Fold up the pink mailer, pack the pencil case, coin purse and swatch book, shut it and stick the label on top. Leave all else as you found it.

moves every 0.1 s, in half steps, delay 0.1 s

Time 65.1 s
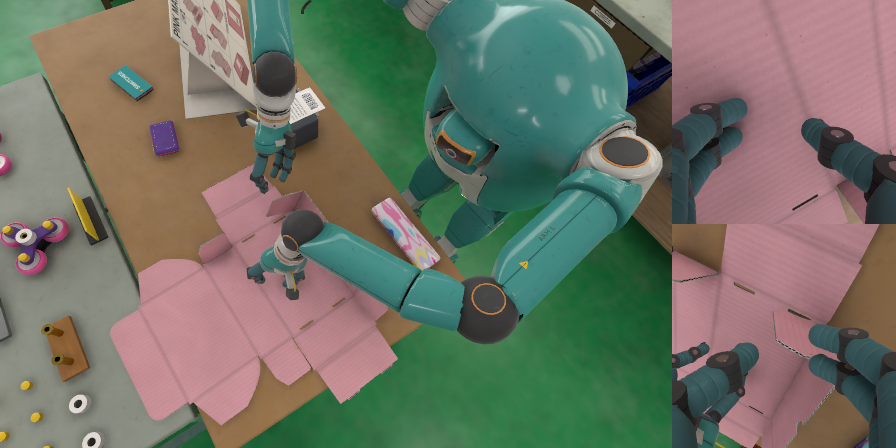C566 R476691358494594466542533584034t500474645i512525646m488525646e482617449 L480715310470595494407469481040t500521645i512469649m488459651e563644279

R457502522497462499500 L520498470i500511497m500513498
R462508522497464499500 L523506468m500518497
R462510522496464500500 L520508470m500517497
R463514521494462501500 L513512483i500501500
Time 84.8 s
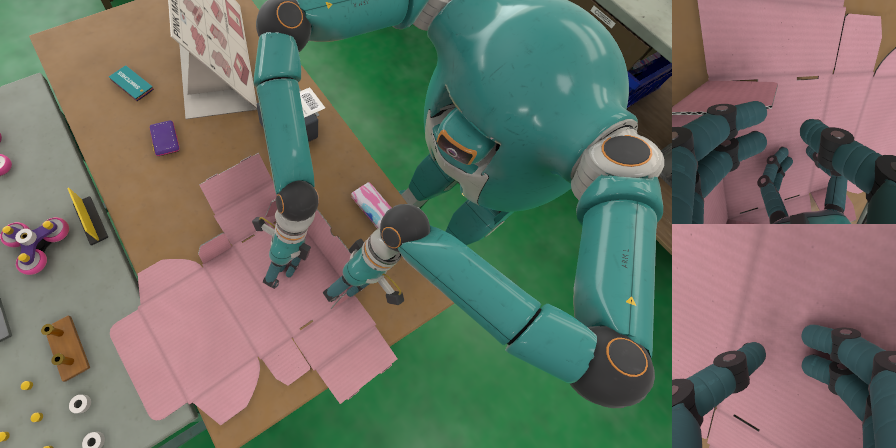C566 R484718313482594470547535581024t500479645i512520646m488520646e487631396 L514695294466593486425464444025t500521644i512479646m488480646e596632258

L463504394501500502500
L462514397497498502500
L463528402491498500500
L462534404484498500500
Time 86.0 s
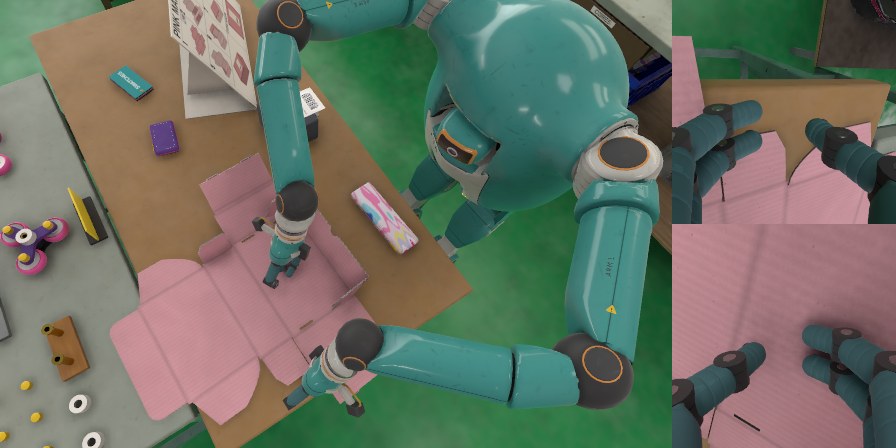C566 R484717313482594470547535581024t500479645i512520647m488520647e487631396 L500710255465590475427457447029t500523645i512477647m488477647e592641259

Rm500517505
L497504499
hold
Ri500514504
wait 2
L495526498
L492544502
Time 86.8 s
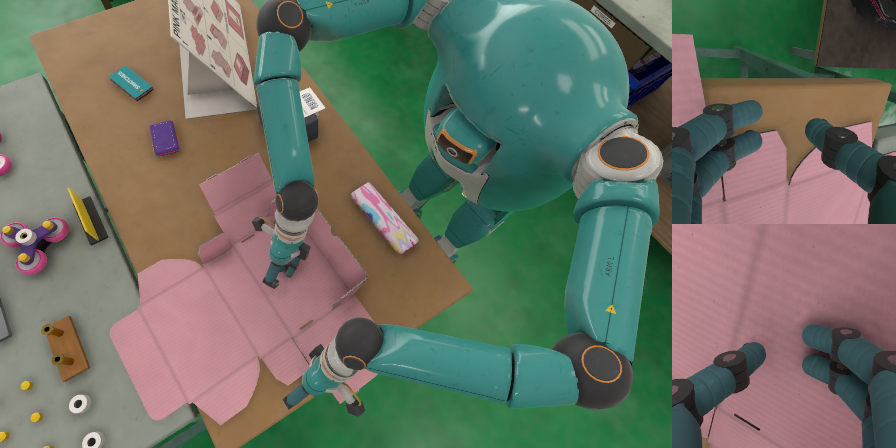C566 R484717313482594470547535581024t500479645i512520647m488520647e487631396 L500713255465590475427457447029t500523645i512477647m488477647e592641259

Rm500517504 L491544505
L490528503
L491520505
Ri500513504 L491512508
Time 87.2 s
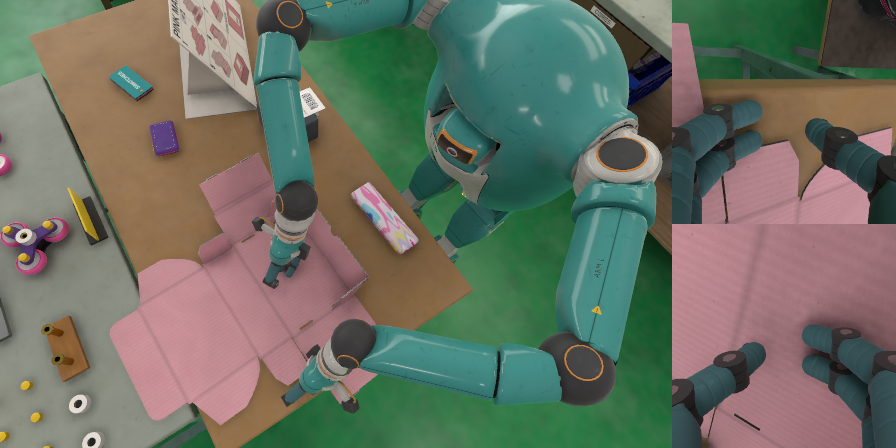C566 R484717313482594470547535581024t500479645i512520647m488520647e487631396 L498718257465590475427457447029t500523645i512477647m488477647e590645260

L491506508
L491502508
L493500504e492492502
Ri500513503 L495496503m500499500
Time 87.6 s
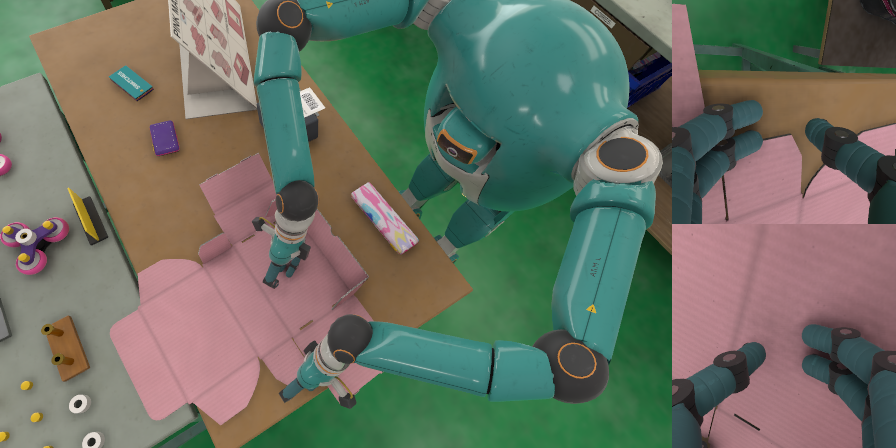C566 R484717313482594470547535581024t500479645i512520647m488520647e487631396 L497718258465590475427457447029t500523645i512477647m488478646e588645261

Rm500517503
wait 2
L493502504
hold
L492498507
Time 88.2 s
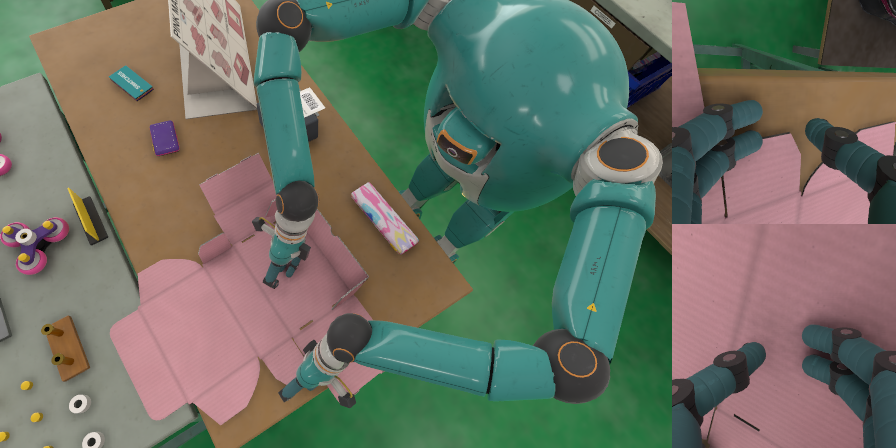C566 R484718313482594470547535581024t500479645i512520646m488520646e487631396 L497718258466590475427457447029t500523645i512477647m488477646e588644261

L492496507m500498501
L492490507
Rm500517504 L492484507
L490478510
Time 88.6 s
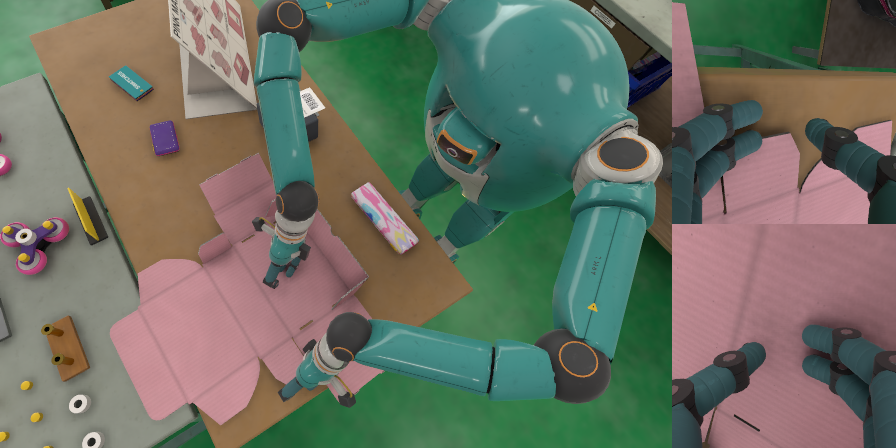C566 R484718313482594470547535581024t500479645i512520646m488520646e487631396 L497716258466590474427457447029t500523645i512477647m488477647e588643261

L488476511
L487476514
L487476517
L483478519m500498500
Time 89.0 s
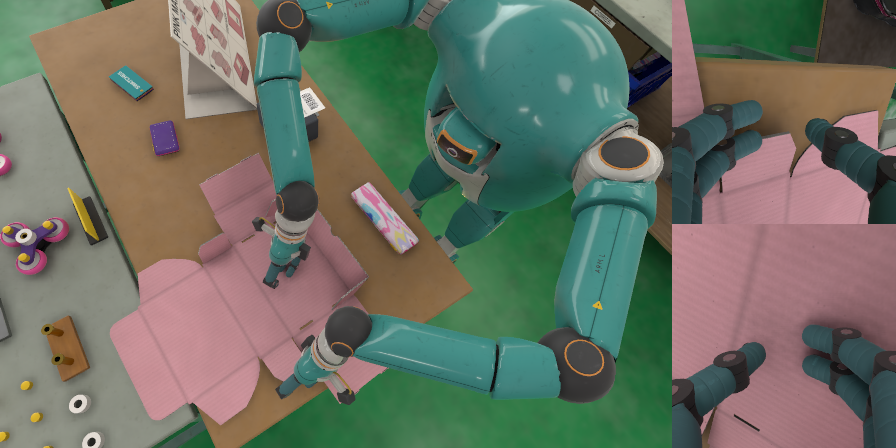C566 R484718313482594470547535581024t500479645i512520646m488520646e487631396 L496710260466590474427457447029t500523645i512477647m488478647e588641261

L486482515
L498490497508502502500
L511500475516504505500
L517514465526506508500
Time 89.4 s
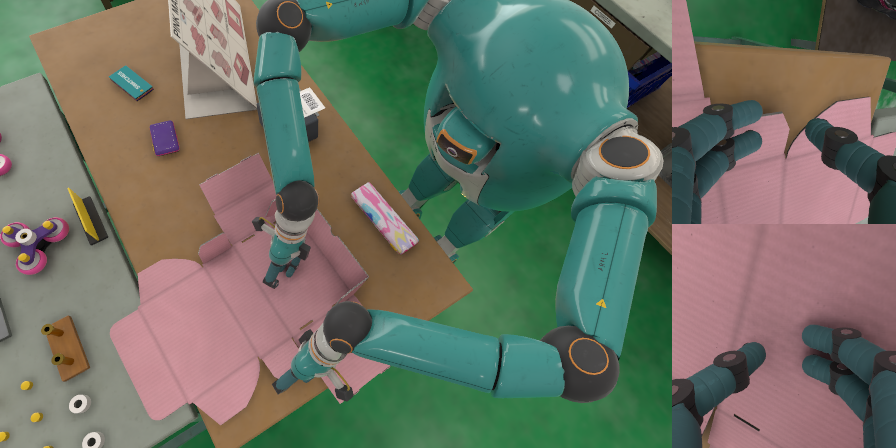C566 R484718313482594470547535581024t500479645i512520646m488520646e487631396 L496707259464591480426459446030t500523645i512477647m488476647e590640260

L511526471529508511500m500501500
L505536476532508512500
L504540479529506511500
Ri500512504 L501540490518504508500
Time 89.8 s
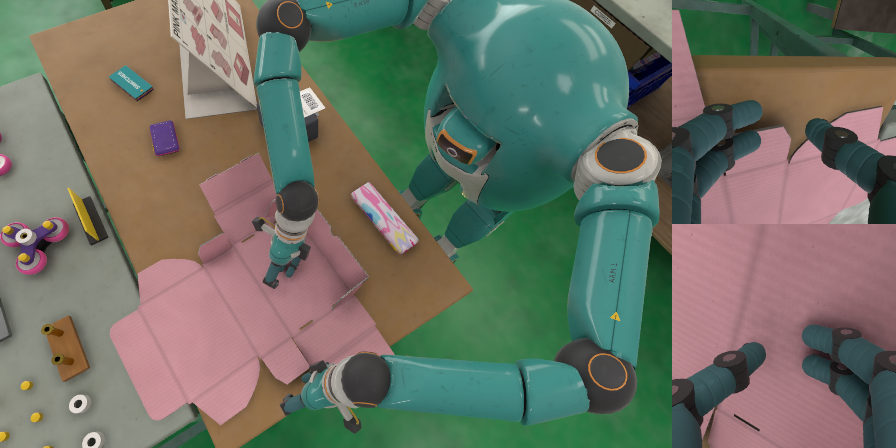C566 R484718313482594470547535581024t500479645i512520646m488520646e487631396 L498713255456590502427466441029t500523645i512477647m488477647e597646258

L492534502
L484518516
L481498523
L481478523
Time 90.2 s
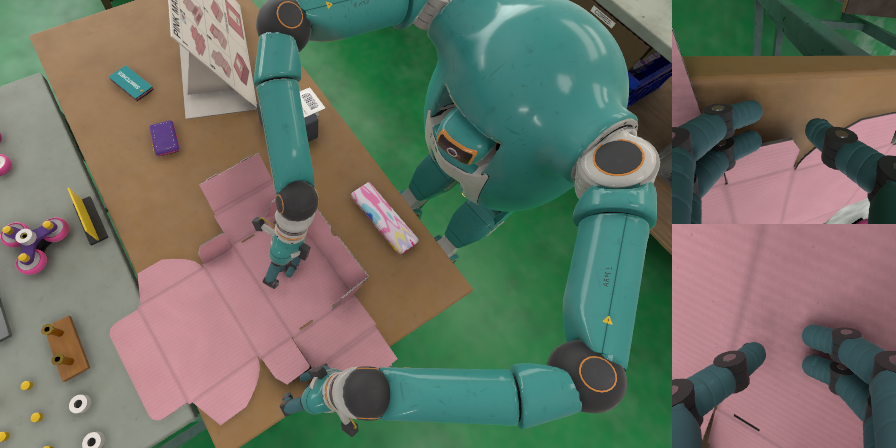C566 R484718313482594470547535581024t500479645i512520646m488520646e487631396 L497716257455589504427466441029t500523645i512477647m488477646e596649258

Rm500517505 L476466527
L466466538
L459472546
L454484553499498498500m500496502
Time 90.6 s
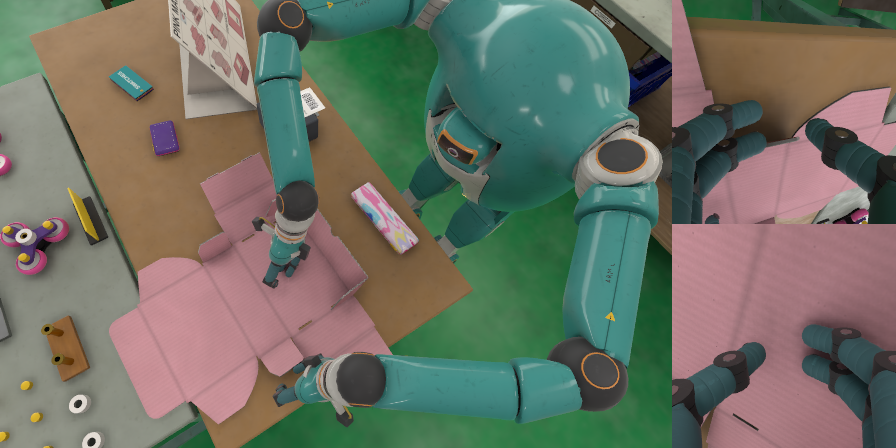C566 R484717313482594470547535581024t500479645i512520647m488520647e487631396 L492708263455589505426466441028t500523645i512477647m488480645e592645259

L453492552494496497500m500495502e450484521
Rm500518504 L456494552484494493500
L459502553477494488500
Rm500518504 L460516551473494485500
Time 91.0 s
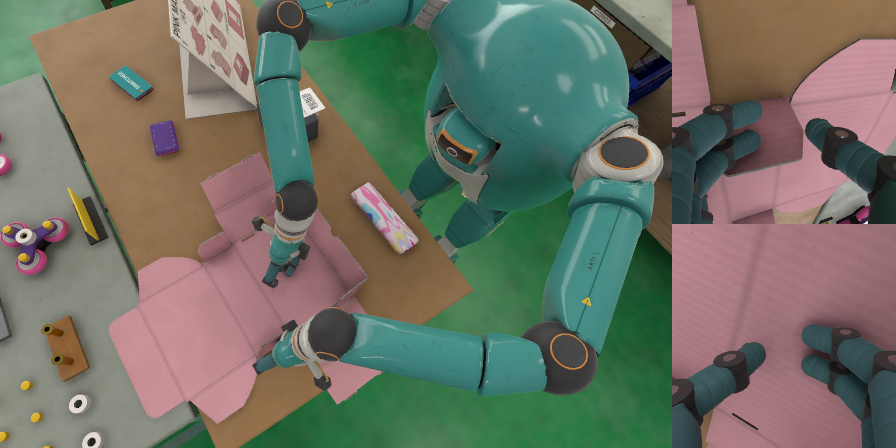C566 R484717313482594470547535581024t500479645i512520647m488519647e487631396 L483707275460591494426464443030t500523645i512477647m488476647e580642266

L464528546476494486500
Rm500519504 L471536535482496489500
L480540525489496493500
L486538515493498495500m500501500
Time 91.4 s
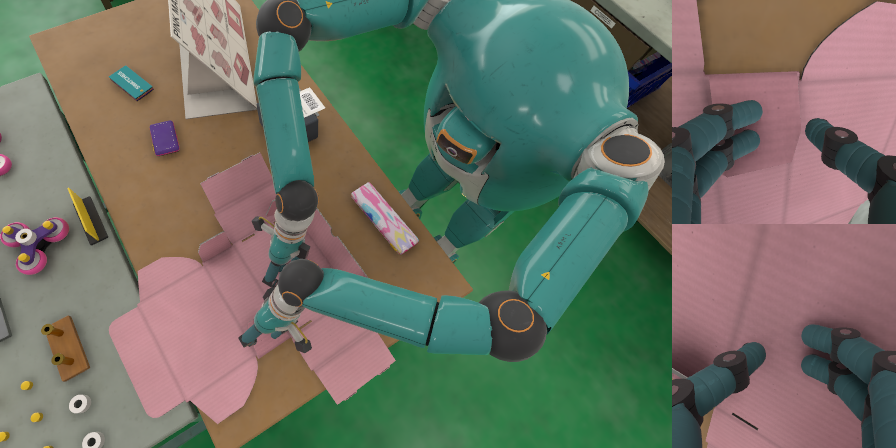C566 R484717313482594470547535581024t500479645i512520647m488520647e487631396 L478714283468593480425462445030t500523645i512477647m488476647e567644275

L489534509495498496500
L493524504
L497512499
L504488491498502504500m500495502
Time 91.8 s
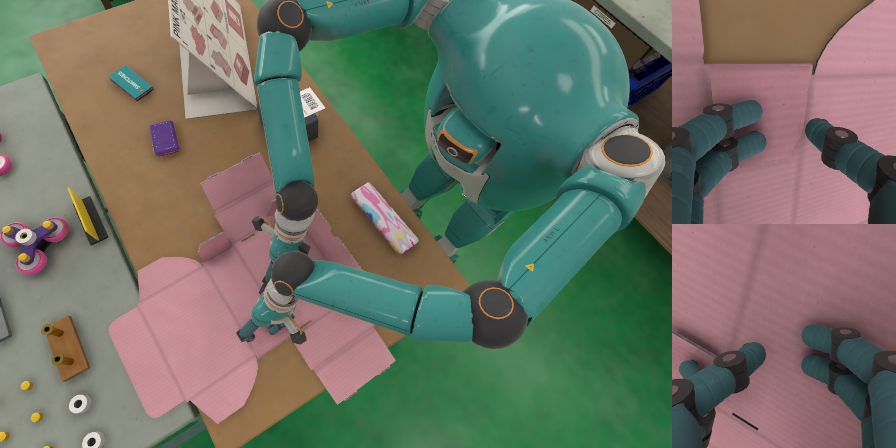C566 R484717313482594470547535581024t500479645i512520647m488520647e487631396 L477717284469593478425462446027t500523645i512477647m488480646e565645278

L511462482494500506500
L519450469496500505500m500495501
L526456460499500503500
Rm500520503 L532468452504500502500m500499500
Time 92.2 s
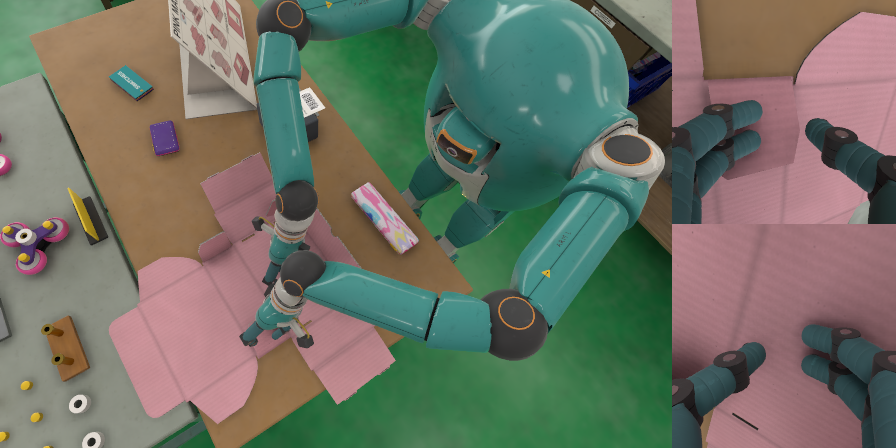C566 R484717313482594470547535581024t500479645i512520647m488520647e487631396 L481708279466591476426458447030t500523645i512477647m488475647e571640272

L533476449508498502500t500505500i500496500m500497500
L529486454519496505500t500508500i500492500m500494500
Ri500512503 L521492465530494508500
L516496472537492509500
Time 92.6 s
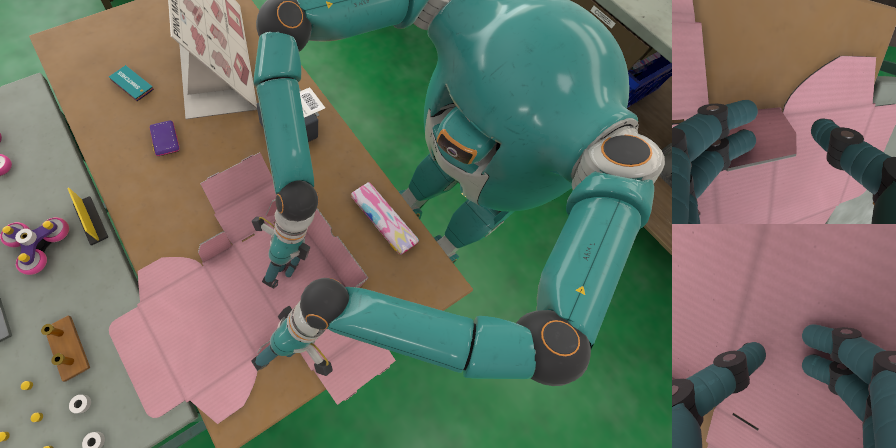C566 R484718313482594470547535581024t500479645i512521646m488520646e487631396 L488703269462592489430464438043t500531645i512471647m488470647e582639264

L512498477534492508500
L507500484522496506500
hold
hold
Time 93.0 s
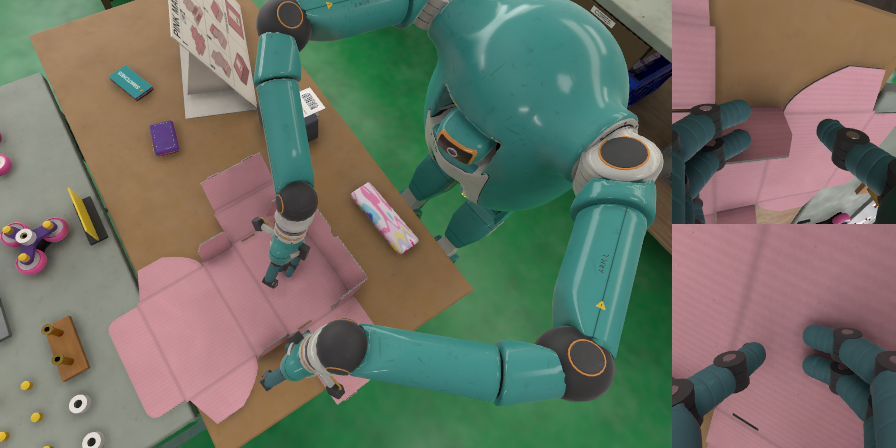C566 R484718313482594470547535581025t500479645i512521646m488520646e487631396 L489702267459591501433470432045t500531645i512469647m488469647e588641261

Ri500511504m500519504
L498504497502500499500
L504502491515496503500
L509502483529492507500
L510502478534490508500
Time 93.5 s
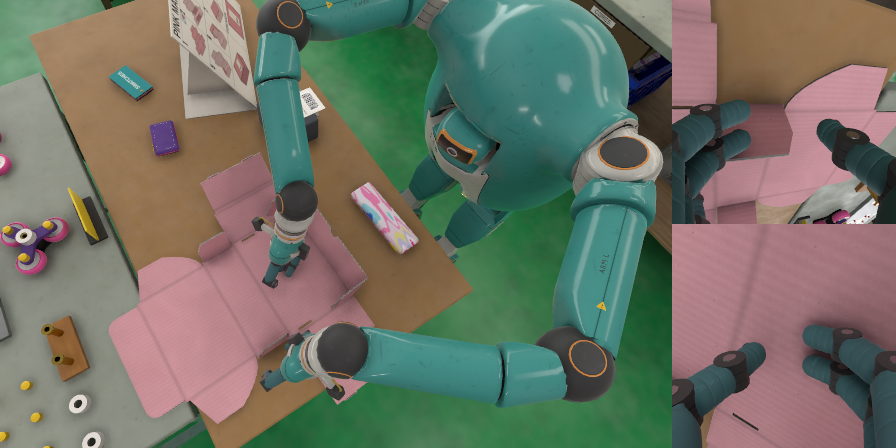C566 R484718313482594470547535581025t500479645i512521646m488520646e487631396 L490702267457590506435474428045t500531645i512469647m488469647e590643260

L508502482537490509500
L503502485536490507500
L501504486536488507500
L499504489537488504500
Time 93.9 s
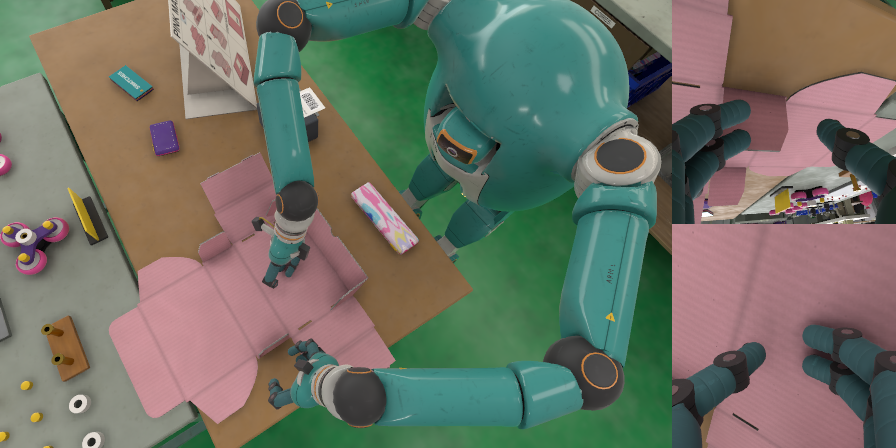C566 R484718313482594470547535581025t500479645i512521646m488520646e487631396 L492702263450582528443494418045t500531645i512469647m488469647e594648259

Ri500510504 L497506490536486503500
L493506495534486504500
L489508497534484504500
L487508498535484501500
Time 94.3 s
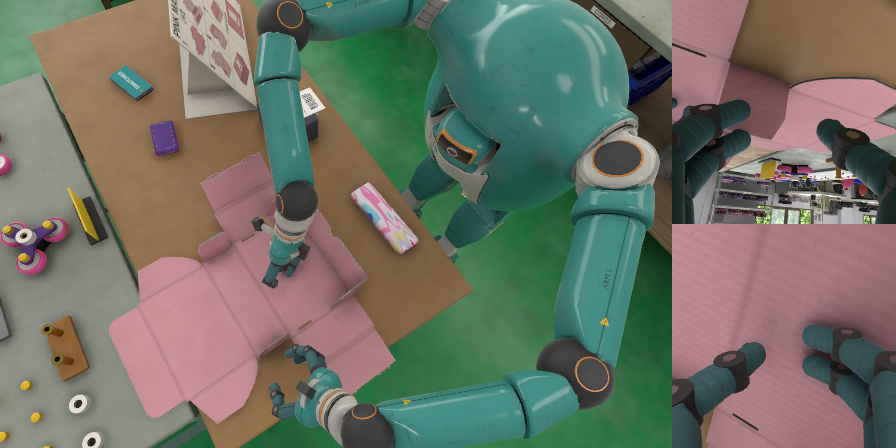C566 R484718313482594470547535581024t500479645i512521646m488520646e487631396 L491702263445573541451512414045t500531645i512469647m488469647e594654260

L487510498535484501500
L486510499534482499500
Rm500519505 L485510502534482499500
L483508503534482499500
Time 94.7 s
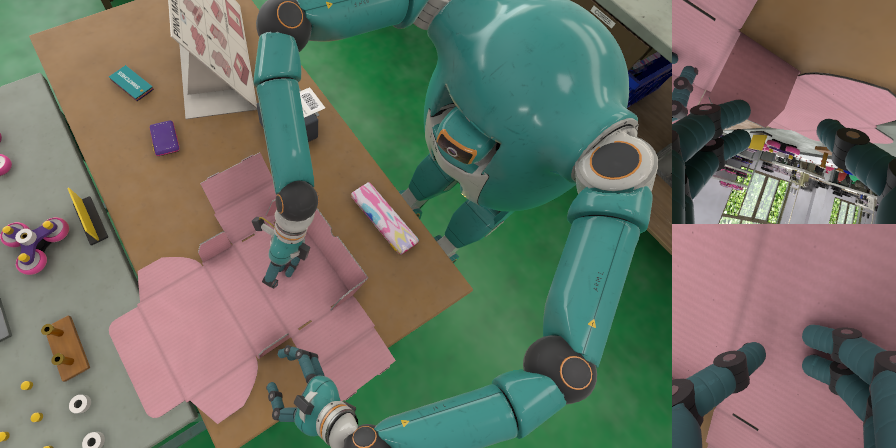C566 R484718313482594470547535581024t500479645i512520646m488520646e487631396 L488703263439559552463537415045t500531645i512469647m488469647e592660262

L483510503534482499500
Ri500510504 L483510503534484499500
L483510503534484499500
L483510503534482499500
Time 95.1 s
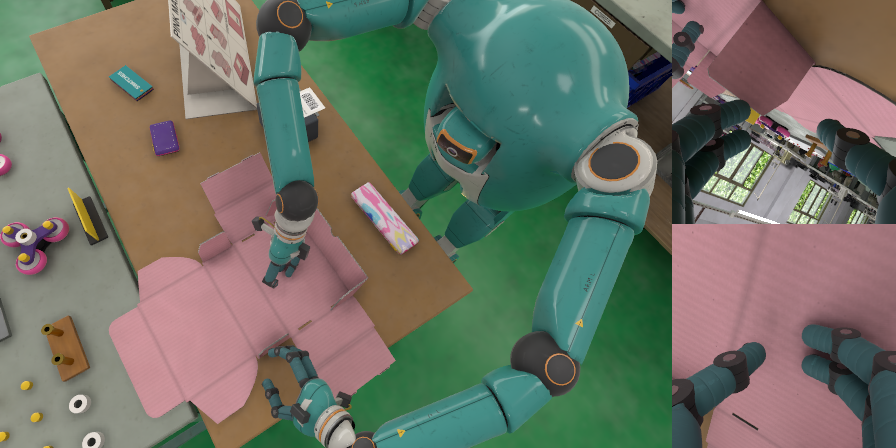C566 R484717313482594470547535581024t500479645i512520647m488520647e487631396 L485704264433548557473556422045t500531645i512469647m488469647e589665264

Rm500520504 L483510503533482497500
L483510503533482497500
L483510503531484498500
L488508500521490500500
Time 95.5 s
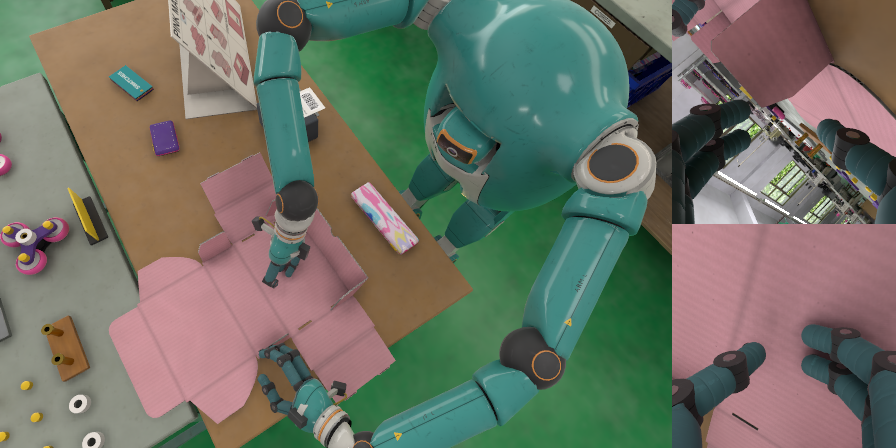C566 R484717313482594470547535581024t500479645i512520647m488520647e487631396 L481705265425533558484576437045t500531645i512469647m488469647e589670267

hold
hold
hold
hold
L479504524
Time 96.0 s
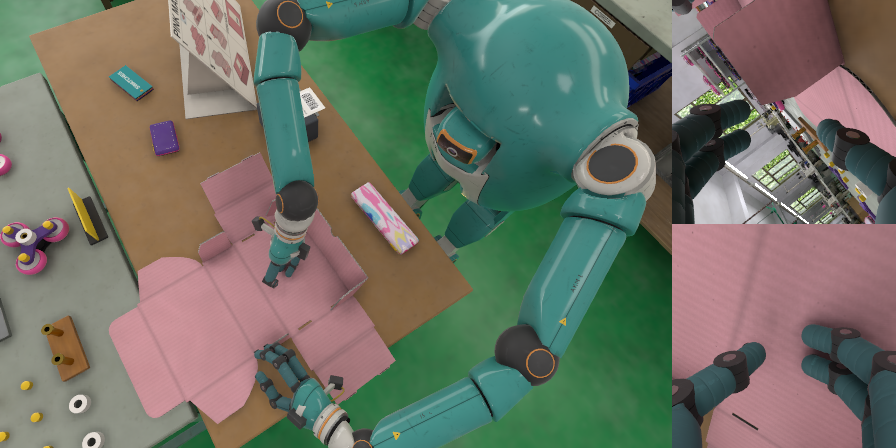C566 R484717313482594470547535581024t500479645i512520647m488520647e487631396 L481705266424531558485578439045t500531645i512469647m488469647e588671267

L462508547500502500500
Rm500521503 L462522551
L478530538500502500500
L498512524498504501500
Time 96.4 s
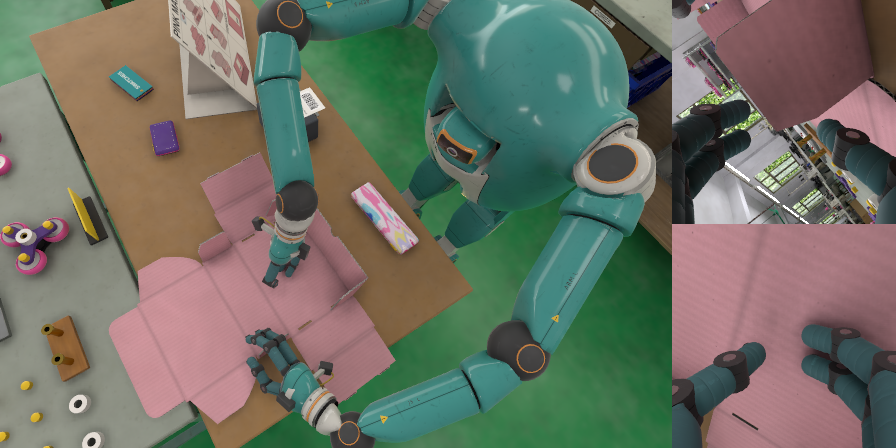C566 R484717313482594470547535581024t500479645i512520647m488520647e487631396 L475708274425531559484578439045t500531645i512469647m488469647e585674271

Rm500521504 L513482515497506502500
L523468512494508506500
Ri500510503 L528470516491512508500
L530476517489516509500
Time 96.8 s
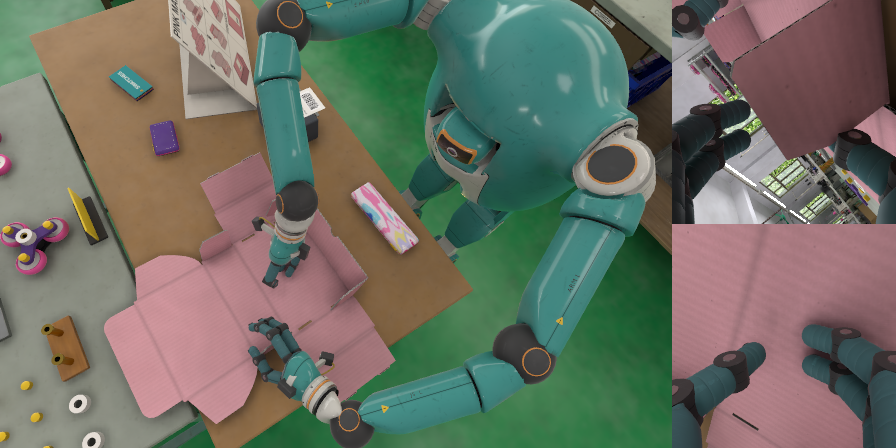C566 R484717313482594470547535581024t500479645i512520647m488520647e487631396 L478704278427531561479575437047t500534646i512469647m488469647e591672266

L531480519490518510500t500497500
L537484520490518510500t500496500
L540488521490518510500t500495500
L541496523493520511500t500494499
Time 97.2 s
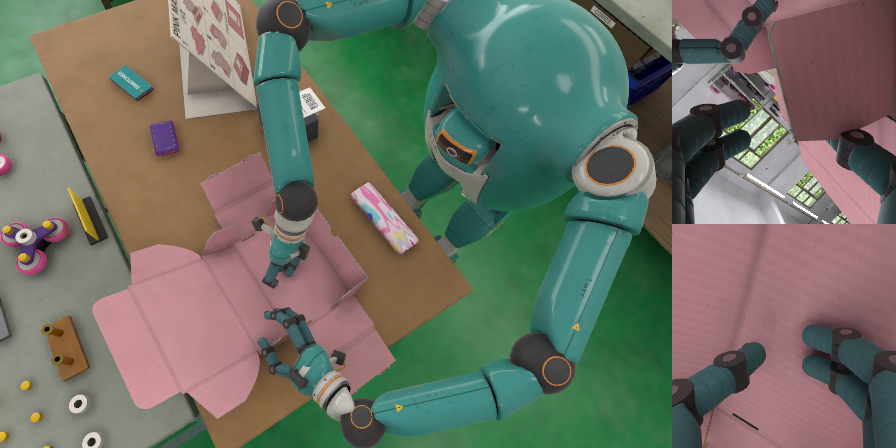C566 R484717313482594470547535581024t500479645i512520647m488520647e487631396 L485699282432530567465566434048t500535646i512469647m488469647e597671263

L541500523494520513500t500494499
L541506523492518514500
L541508523492518514500t500496499
L541514523494516513500e528506493
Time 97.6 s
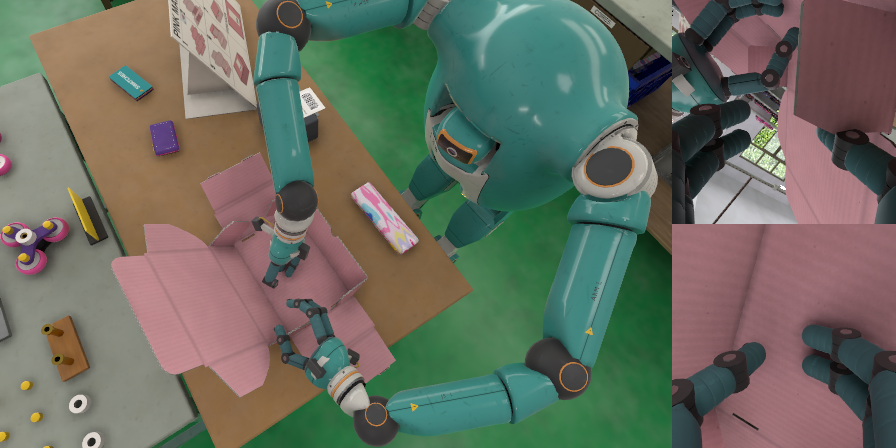C566 R484717313482594470547535581024t500479645i512520647m488520647e487631396 L494697287438528573449557435044t500530645i512469647m488469647e603672262

L540518521495514512500e529508495
L537522520496514509500t500499500
L533524518496514509500t500501501
L527524515497508506500t500502501
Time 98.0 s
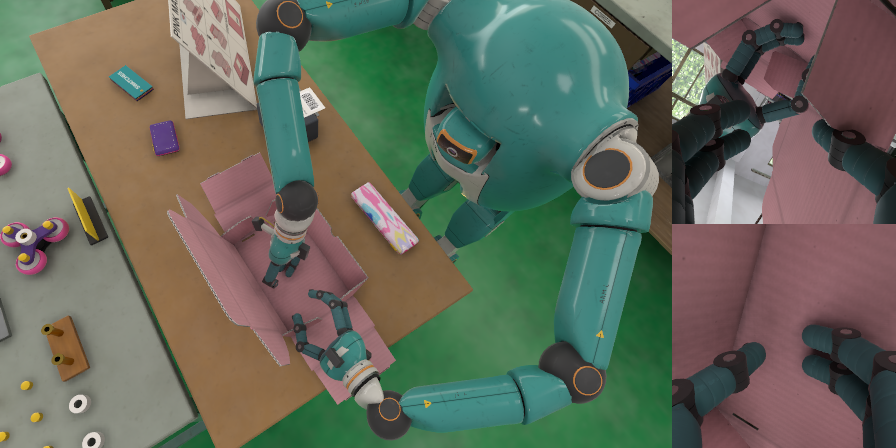C566 R484717313482594470547535581024t500479645i512520647m488520647e487631396 L503700292444526579436547439041t500528645i512469647m488469647e608674261

L519520510498504504500t500503501
L510516506t500504501
hold
Lt500504500
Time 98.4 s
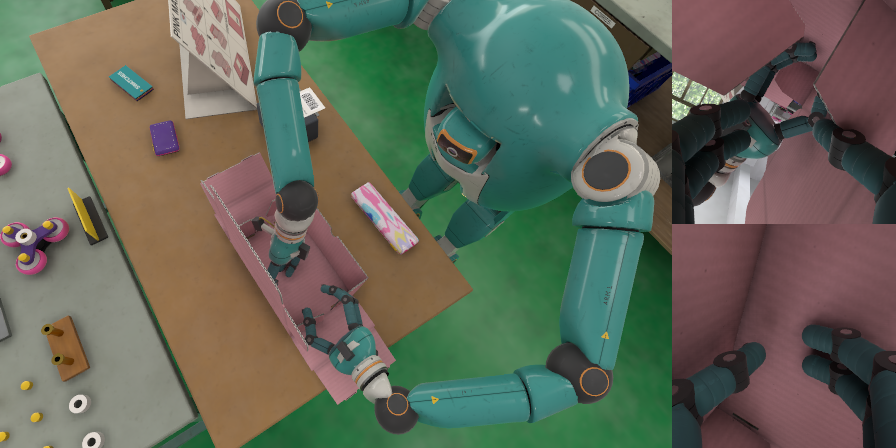C566 R484717313482594470547535581024t500479645i512520647m488520647e487631396 L505701294444526579434544439043t500529645i512469647m488469647e611675261

hold
R504532502t500497500i500513503m500524503 Lt500504500
R504520502m500525503
R504506502i500514502 L501516497t500505501
R510486506i500514502m500525502 L501516497
R521464509500500500500
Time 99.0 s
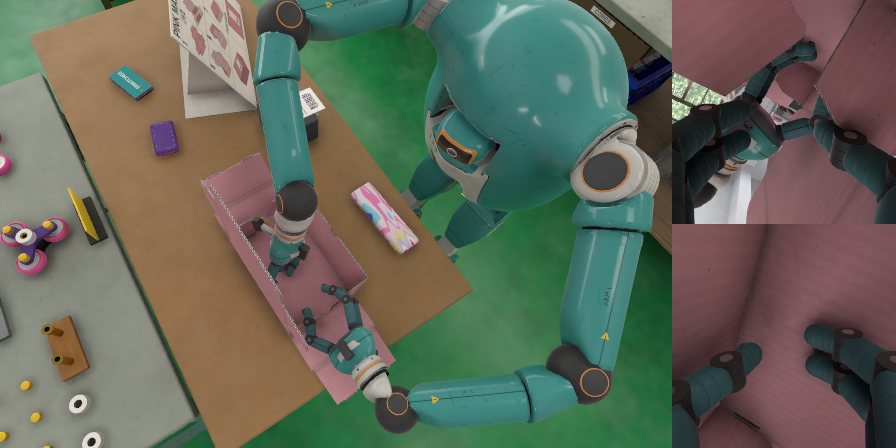C566 R485716313483594471547534581038t500476645i512530648m488532648e486630397 L505701294444526579434544439042t500529645i512469647m488469647e611675261

R537438509497502502500i500499499m500513500 L501516497502500496500t500507501
R554422511495504503500i500495498m500502498 L501518497t500508501
R570430518493510499500t500504499i500491498m500491498e510436513
R582446523492518493500t500498500i500495499m500498498 Lt500509501
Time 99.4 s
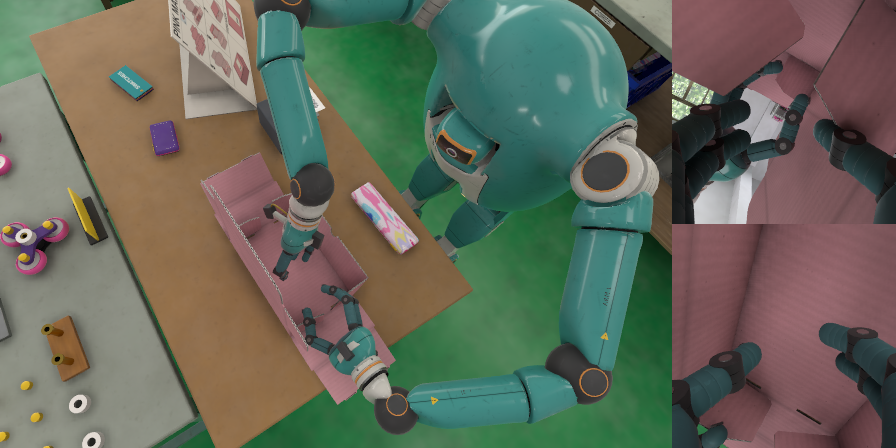C566 R494703315481593468548538579043t500476645i512529647m488543648e487618400 L505701294445525579434544440043t500529645i512469647m488469647e610675261

R585474523490526490500m500492499
R585494521486530487500i500499500m500488500 L501520497t500510501
R585506521486532487500
R580512519486532487500t500501500i500498500m500500499 L501522497
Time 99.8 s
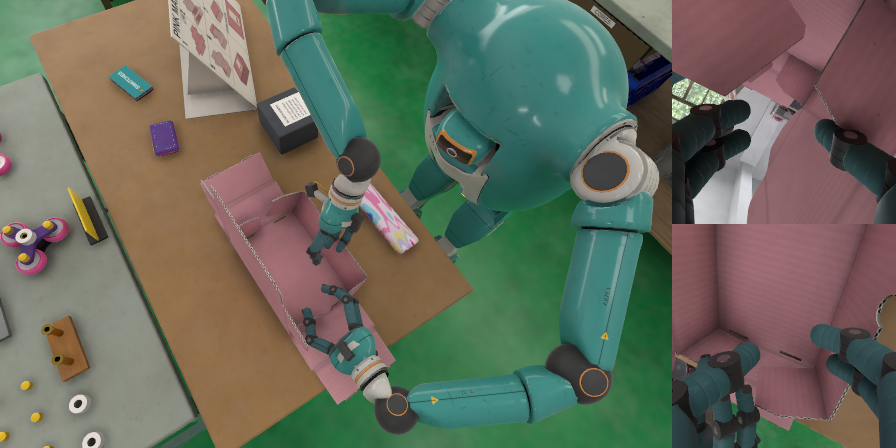C566 R515697321480590462567541562037t500474645i512526647m488530647e489614399 L505701294445525579433544440043t500529645i512469647m488469647e611675261

R554530511487526489500t500506499i500495499m500500499 Lt500511502
R523546496491518492500t500499500i500499500m500496500e502534478
R490540483496510493500t500502499i500498499m500495500
R466522473502504496500t500497500i500502500m500495500 L499524498t500511501
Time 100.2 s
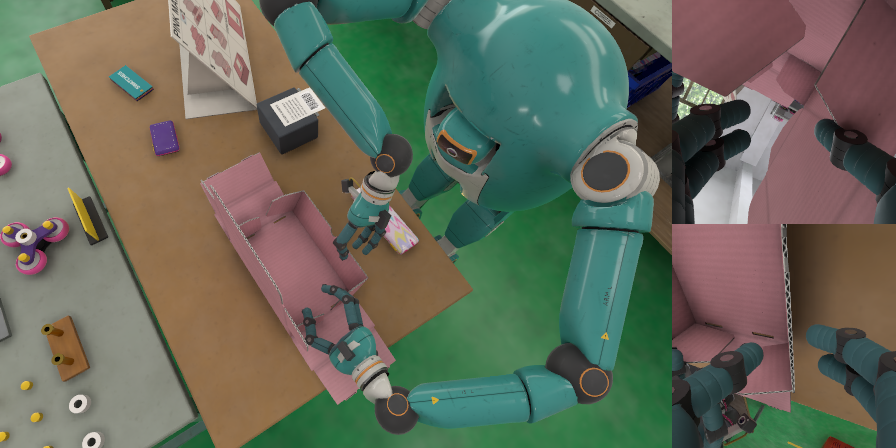C566 R522703321480589459577540549033t500476645i512523646m488529646e489620395 L506701294445525579433544439044t500530646i512469647m488469647e611675261

R454504468507500496500m500497500 Lt500512501
R459492468509500495500t500498501 L501526497501500497500
R472492479 L503528498496504509500t500513501
R491498492502500499500 L504530500491508521500
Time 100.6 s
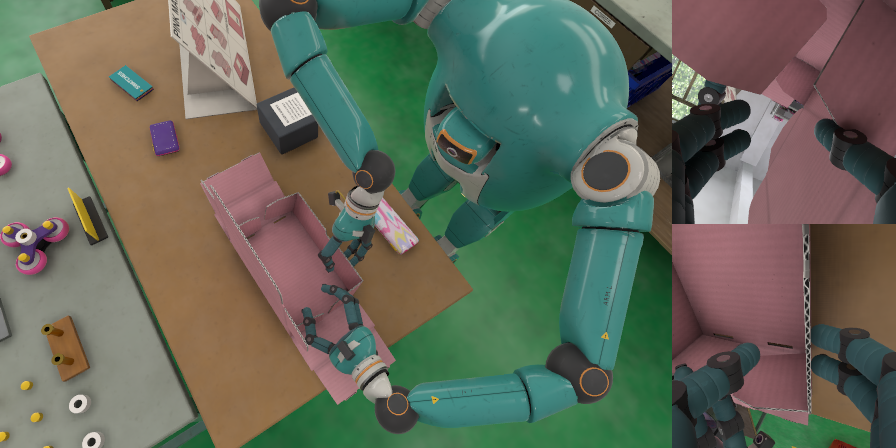C566 R514703315482591463579536550035t500474645i512526647m488526646e489620395 L506701294444525579432541439043t500530646i512469647m488469647e611676262

R496502498i500499500 L503532501489508525500
Rm500498500 L501534502489508525500t500513501
L500536500491506521500
R500498500i500498500 L497536499494504513500
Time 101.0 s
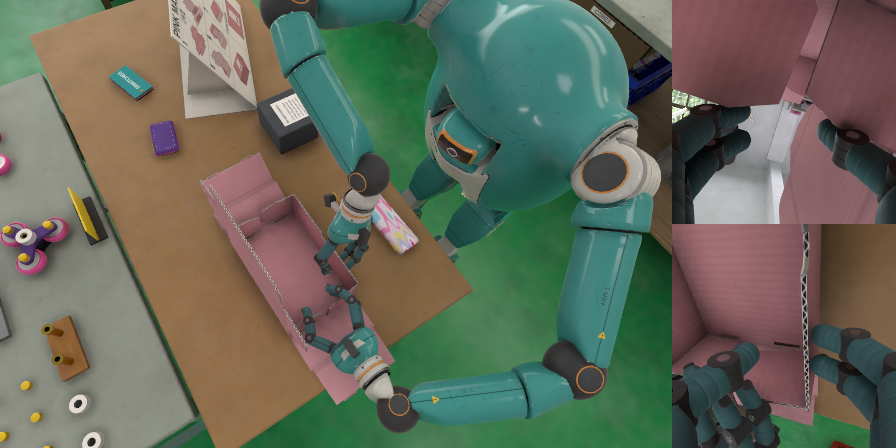C566 R514703315482591463579536550034t500474646i512526647m488526647e489620395 L507703295444521580422519441046t500532646i512469647m488469647e611681264

R515478510502500499500i500499500m500499500e507474501 L497532499498502504500t500511500
R528454521503498498500t500496500i500504500m500504500 Lt500510500
R523438533505490502500t500488500i500512500m500512500 L502532496
R508434542507480505500 Lt500508500i500497500
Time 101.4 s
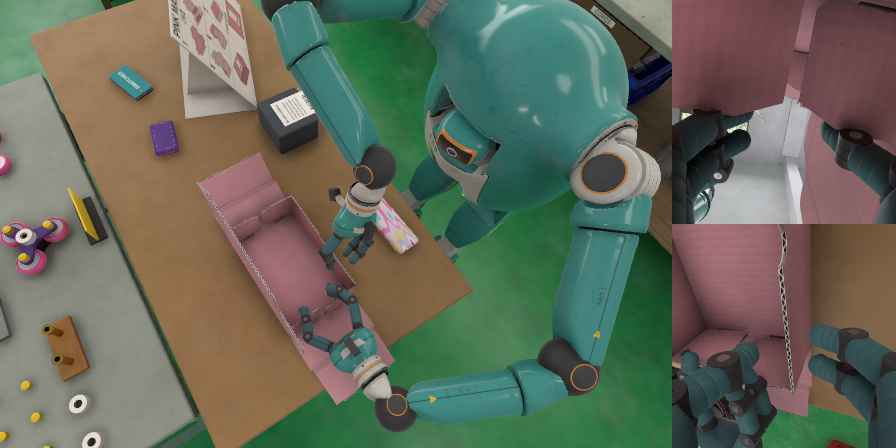C566 R518697319483592464578535552037t500472646i512527647m488526647e490613397 L506703295444519581420514441047t500534646i512472646m488469647e611681264

R484448544507472508500
R467468544505468509500 Lt500507500i500496500
R461480541505464509500 Lt500507501
R458480540503464510500e486484565 Lt500507501i500495500
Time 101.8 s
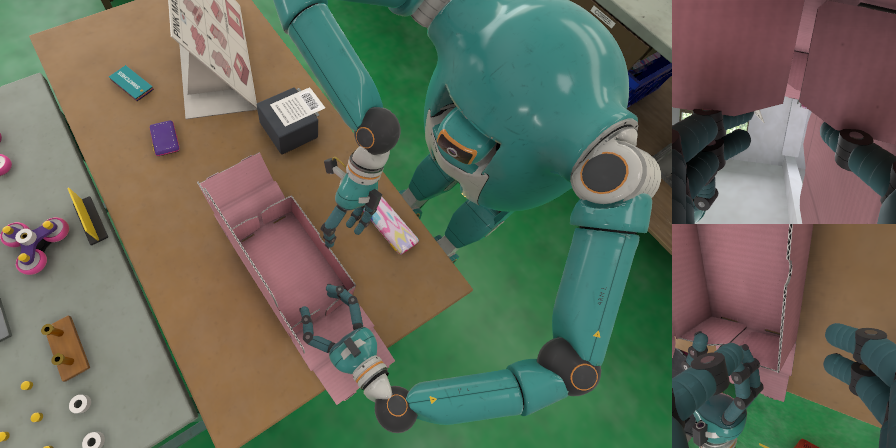C566 R514686329485592464563537568056t500463646i512536647m488536646e487608411 L506703295444519581420514441046t500533645i512471646m488469647e611681264

R459480542503464510500 Li500495501
R461478541504464511500
R458482540504464511500 L502532499t500507501
R455484539501466511500
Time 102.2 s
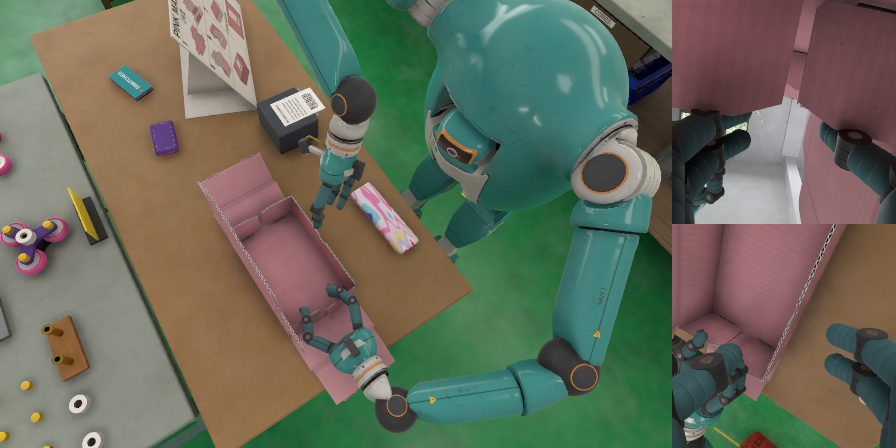C566 R506682338487592462539540583057t500462646i512536647m488536646e485606426 L506703295444519580420514441046t500533645i512470647m488469647e611681264

R454488540501466511500
R451490539502464512500 Lt500507501i500496500
R450496538501464513500e501506566
R447500537499464514500e503510565 Lt500506501
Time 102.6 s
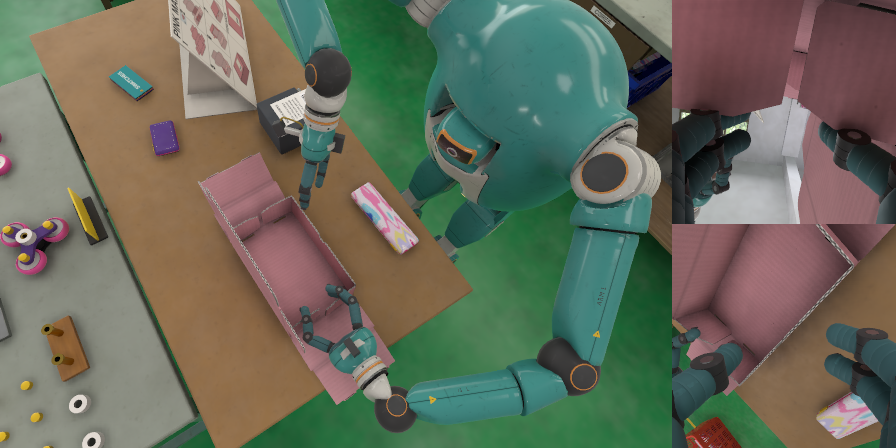C566 R497679347488591460513542590057t500462646i512536647m488536646e484607440 L506703295444519581420514441046t500532645i512470647m488469647e611681264

R443504537498464513500e505514562
R440508536498466513500 Lt500506502i500496501
R438510537499466514500
R438510537497466515500
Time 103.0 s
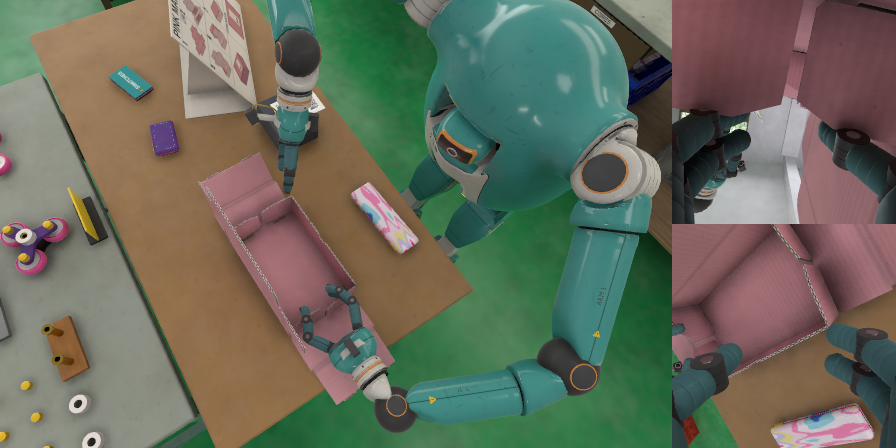C566 R485680355490589455485543589057t500462646i512536647m488536646e485611454 L506703295444519580420514441046t500532646i512469647m488469647e611681264

R438512537496464514500
R439510535496464514500 Lt500506500
R439510535497464515500 Li500498500
R443510533498468513500
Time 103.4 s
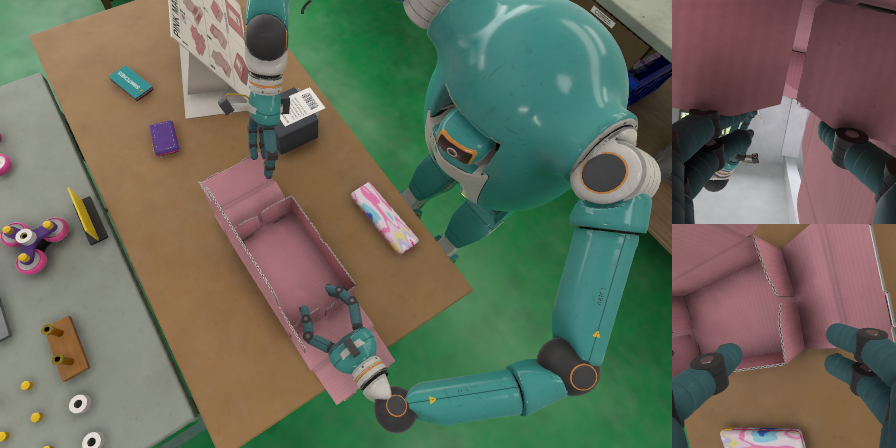C566 R473681363492587451458542581057t500462646i512536647m488536646e487615464 L506703295444519580420514441046t500532646i512469647m488469647e611681264

R463508521498480508500
R485504506 Lt500506500
hold
hold
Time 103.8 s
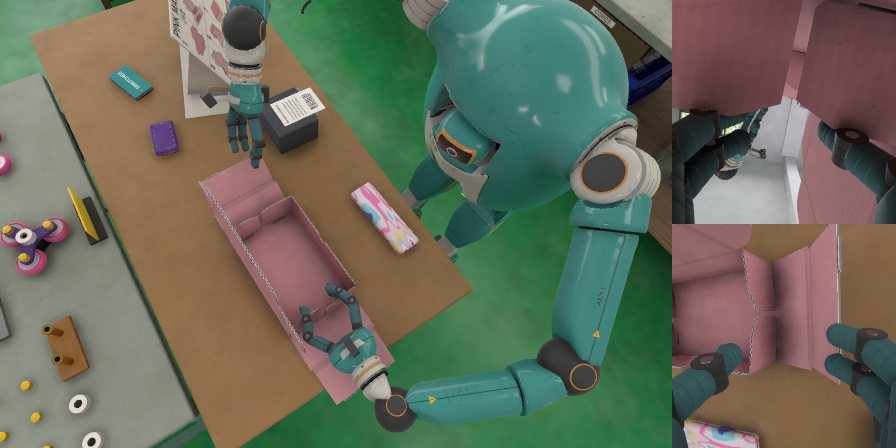C566 R467682367494586449446540574057t500462646i512536647m488536646e488617467 L506703295444519580420514441045t500532646i512469647m488469647e611681264

Li500498500
hold
hold
R501502497
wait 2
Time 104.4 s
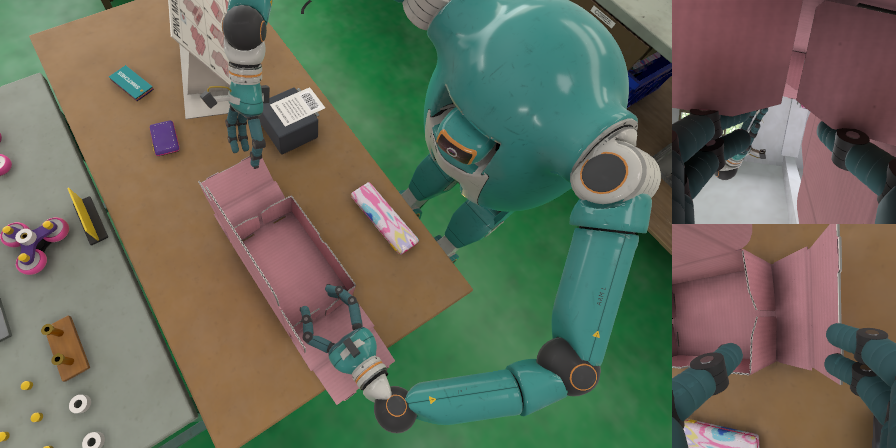C566 R467682367494586449447540574057t500462646i512536647m488536646e488617467 L506703295444519581420514441045t500532645i512470647m488469647e611681264

hold
R469510522500486504500
R440524548498476508500e510510526
R433540564494480506500
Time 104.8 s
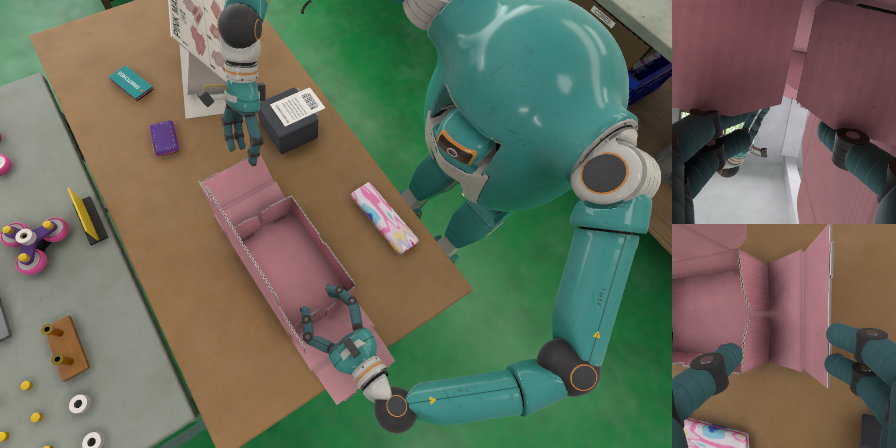C566 R461685372496586448439539569057t500462646i512536647m488536646e489618469 L506703295444519581420514441045t500531645i512470647m488469647e611681264

R442554563493488499500 Lt500507500
R460576548494494497500
R481588523494496497500
R492562507496498498500
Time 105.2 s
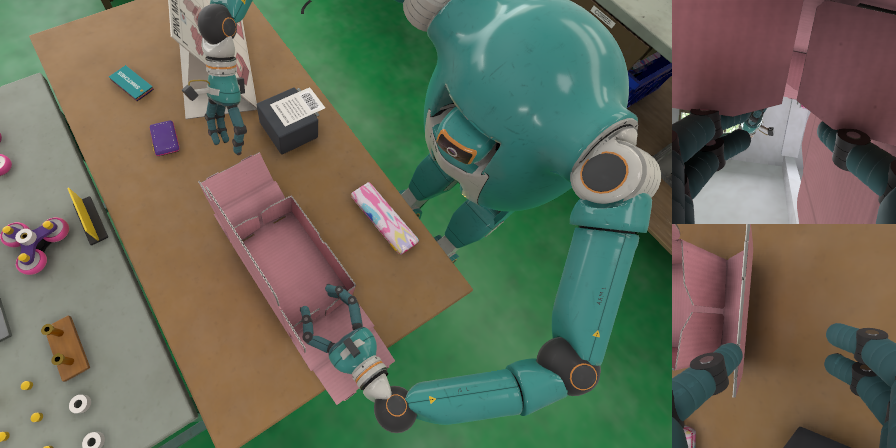C566 R453701383501583444435543563057t500462646i512536647m488536646e489624473 L506703295444519581420514441045t500532645i512470646m488469647e611681264

R496524500
Lt500507501
Li500497501
hold
R501502493
